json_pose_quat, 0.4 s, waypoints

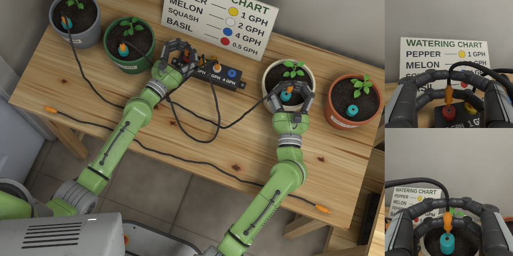R 669 -244 999, 96 28 3, 28 -96 0, 0, tips 19 -9 129, 18 6 130, -18 10 128, -18 -14 129. L 717 68 902, 97 -24 0, -24 -97 1, 0, tips 18 8 128, 18 -7 130, -18 -12 128, -18 12 129. Base. Camera 102 -175 2226, 27 10 -96, 36 -93 0
{"right": {"position": [0.669, -0.244, 0.999], "rotation": [0.099, -0.689, -0.097, -0.711], "gripper": 0.000, "thumb": [0.019, -0.009, 0.129], "index": [0.018, 0.006, 0.130], "middle": [-0.018, 0.010, 0.128], "ring": [-0.018, -0.014, 0.129]}, "left": {"position": [0.717, 0.068, 0.902], "rotation": [0.090, 0.701, -0.082, 0.702], "gripper": 0.000, "thumb": [0.018, 0.008, 0.128], "index": [0.018, -0.007, 0.130], "middle": [-0.018, -0.012, 0.128], "ring": [-0.018, 0.012, 0.129]}, "base": [0.000, 0.000, 0.000]}

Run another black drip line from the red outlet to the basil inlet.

{"right": {"position": [0.668, -0.243, 0.995], "rotation": [0.100, -0.690, -0.097, -0.711], "thumb": [0.019, 0.009, 0.116], "index": [0.018, -0.023, 0.105], "middle": [-0.018, -0.017, 0.108], "ring": [-0.018, 0.015, 0.108]}, "left": {"position": [0.716, 0.067, 0.901], "rotation": [0.088, 0.698, -0.084, 0.705], "thumb": [0.019, -0.009, 0.116], "index": [0.018, 0.021, 0.106], "middle": [-0.018, 0.015, 0.109], "ring": [-0.018, -0.015, 0.109]}}
